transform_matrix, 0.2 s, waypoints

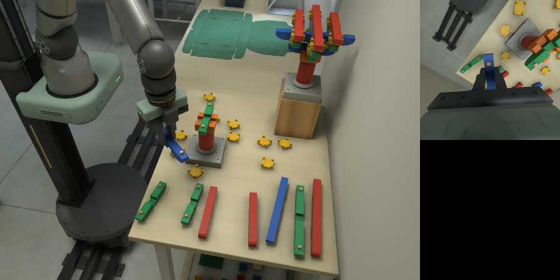R 438 -230 930, 2 0 -100, 69 73 2, 19. Base. Camera 663 -810 1524, -14 70 -70, 98 20 1
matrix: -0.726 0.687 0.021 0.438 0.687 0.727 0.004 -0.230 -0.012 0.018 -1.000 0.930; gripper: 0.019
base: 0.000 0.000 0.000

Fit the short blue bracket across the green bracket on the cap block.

matrix: -0.880 0.476 0.010 0.452 0.476 0.880 0.006 -0.195 -0.006 0.010 -1.000 0.963; gripper: 0.000
